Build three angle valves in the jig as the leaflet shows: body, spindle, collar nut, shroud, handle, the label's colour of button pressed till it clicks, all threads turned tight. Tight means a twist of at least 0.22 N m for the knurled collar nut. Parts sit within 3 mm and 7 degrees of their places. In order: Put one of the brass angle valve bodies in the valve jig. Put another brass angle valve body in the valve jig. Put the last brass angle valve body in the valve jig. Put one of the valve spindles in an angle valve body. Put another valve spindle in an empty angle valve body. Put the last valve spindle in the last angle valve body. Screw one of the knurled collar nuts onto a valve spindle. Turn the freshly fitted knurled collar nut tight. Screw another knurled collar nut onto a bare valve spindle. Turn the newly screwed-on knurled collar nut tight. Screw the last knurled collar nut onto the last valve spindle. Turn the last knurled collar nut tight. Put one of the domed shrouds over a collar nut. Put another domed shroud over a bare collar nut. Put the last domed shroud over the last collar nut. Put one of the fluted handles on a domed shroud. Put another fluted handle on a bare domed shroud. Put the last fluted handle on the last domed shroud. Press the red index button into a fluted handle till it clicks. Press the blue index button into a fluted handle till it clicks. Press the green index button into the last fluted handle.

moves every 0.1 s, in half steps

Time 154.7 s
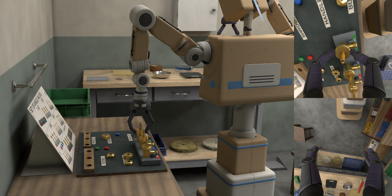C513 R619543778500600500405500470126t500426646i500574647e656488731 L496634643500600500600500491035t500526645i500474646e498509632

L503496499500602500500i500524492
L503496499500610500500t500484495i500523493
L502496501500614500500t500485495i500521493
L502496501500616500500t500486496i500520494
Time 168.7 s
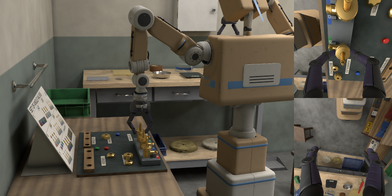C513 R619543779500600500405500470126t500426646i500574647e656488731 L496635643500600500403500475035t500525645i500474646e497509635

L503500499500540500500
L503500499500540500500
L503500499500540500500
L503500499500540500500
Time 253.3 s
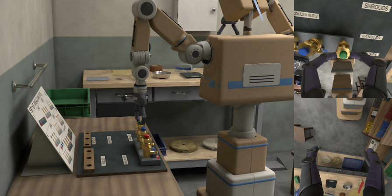C513 R619543778500600500405500470126t500426646i500574647e657487731 L496627643500600500469500595031t500524630i500477631e500500645

L503492499t500503500i500496500
L499468496t500508500i500492500
L498442493i500492500
L494444492
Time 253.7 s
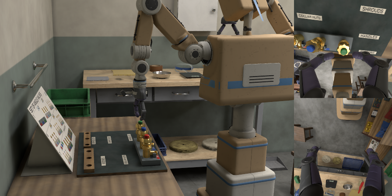C513 R619543778500600500405500470126t500426646i500574647e657487731 L495619642500600500469500595045t500531630i500470631e505495647

L491462489e521478527
L486474485502498501500e480504596
L485476487e456530646
L485472489500500500500e456550635
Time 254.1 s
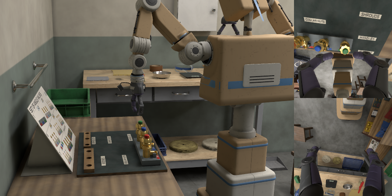C513 R618543779500600500405500470126t500426646i500574647e656488731 L492614640500600500468501595047t500532630i500468631e504494664

L485472487e469546587
L486470483e482530545
L475462471e496506507
L461450458e499496489
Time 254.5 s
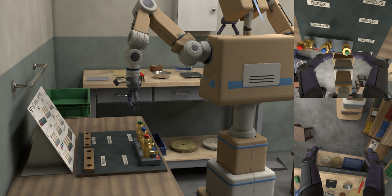C513 R619543778500600500405500470126t500426646i500574647e657487731 L487607636500600500468500595047t500532630i500468631e500500676

L460454460e493506489
L470470470e485516495
L485486481e484518497
L493492487e487516500
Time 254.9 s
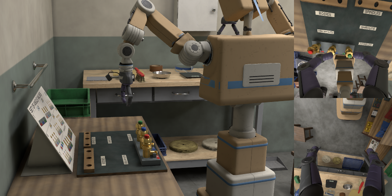C513 R618543779500600500405500470126t500426646i500574647e657487731 L481601630500600500468500595047t500532630i500468631e498502674

L500496494
L501496496
hold
hold
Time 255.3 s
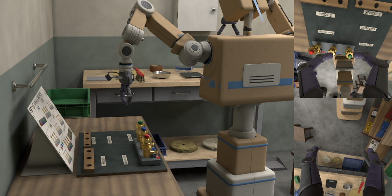C513 R619543778500600500405500470126t500426646i500574647e657488731 L480601629500600500468500595047t500532630i500468631e497503674

hold
hold
hold
hold
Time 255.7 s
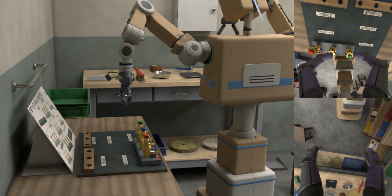C513 R619543779500600500405500470126t500426646i500574647e656488731 L480601629500600500468500595047t500532630i500468631e497503674

hold
hold
hold
hold
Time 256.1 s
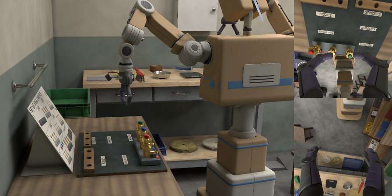C513 R619543779500600500405500470126t500426646i500574647e656488731 L480601629500600500468500595047t500532630i500468631e497503674

done
